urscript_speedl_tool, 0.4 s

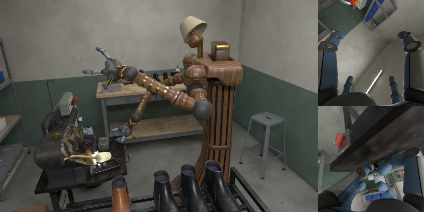R -416 1050 1962, -67 74 8, -73 -62 -28, 15, tips 0 0 179, 34 0 132, 0 34 132, -34 0 132. L -360 299 1472, -70 1 71, -71 4 -70, 195, tips 0 110 179, 110 0 179, 0 -110 179, -110 0 179. Base. Camera 1823, -1 36 93, 100 4 0

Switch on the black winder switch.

speedl(in_tool([0.031, 0.070, 0.099, 0.07, -0.13, -0.18]), a=5) # right
rq_move(235) # right
set_thumb([0.000, 0.000, 0.000]) # right
set_index([0.000, 0.000, 0.000]) # right
set_middle([0.000, 0.000, 0.000]) # right
set_ring([0.000, 0.000, 0.000]) # right
speedl(in_tool([0.000, 0.000, 0.000, 0.00, 0.00, 0.00]), a=5) # left
rq_move(0) # left
set_thumb([0.000, 0.000, 0.000]) # left
set_index([0.000, 0.000, 0.000]) # left
set_middle([0.000, 0.000, 0.000]) # left
set_ring([0.000, 0.000, 0.000]) # left
set_base([0.000, 0.000, 0.000])
